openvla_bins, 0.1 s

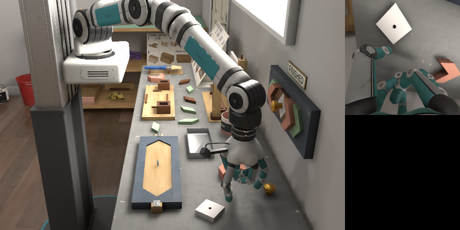R 173 188 983, 0 91 41, 62 -32 72, 86, tips 0 -51 147, -21 8 87, 30 41 147, -30 41 147, 15 6 112. Base. Camera 622, 0 -91 -41

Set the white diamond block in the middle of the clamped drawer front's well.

123 128 125 128 128 128 138 128 128 128 128 128 128 128 128 128 128 128 128 128 128 128 128 128 128
